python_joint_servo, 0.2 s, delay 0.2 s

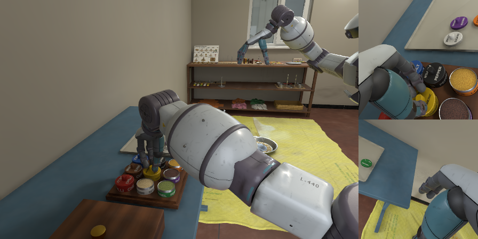R joints 117 76 -43 126 -97 97 -135, 591 -363 1117, 0 0 -100, 100 0 0, 119, tips 21 -14 152, 30 130 154, 6 130 155. L joints 95 66 -49 97 84 -67 -8, 789 407 871, -1 0 -100, -84 53 0, 16, tips 22 -40 153, 33 -76 154, 8 -76 154. Torso joints 285. Base. Camera 439 960 1265, 39 -85 -35, -91 -40 -2
right.servo_j([2.041, 1.330, -0.751, 2.200, -1.693, 1.697, -2.354])
right.gripper.move(0.119)
right.move_thumb(0.021, -0.014, 0.152)
right.move_index(0.030, 0.130, 0.154)
right.move_middle(0.006, 0.130, 0.155)
left.servo_j([1.652, 1.150, -0.850, 1.689, 1.463, -1.169, -0.133])
left.gripper.move(0.016)
left.move_thumb(0.022, -0.040, 0.153)
left.move_index(0.033, -0.076, 0.154)
left.move_middle(0.008, -0.076, 0.154)
torso.move(0.285)
base.move(0.000, 0.000, 0.000)

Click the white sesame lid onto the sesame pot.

right.servo_j([2.040, 1.330, -0.752, 2.199, -1.693, 1.696, -2.354])
left.servo_j([1.712, 1.069, -0.852, 1.715, 1.399, -1.239, -0.031])
left.gripper.move(0.019)
left.move_thumb(0.021, -0.038, 0.153)
left.move_index(0.034, -0.078, 0.154)
left.move_middle(0.008, -0.078, 0.154)
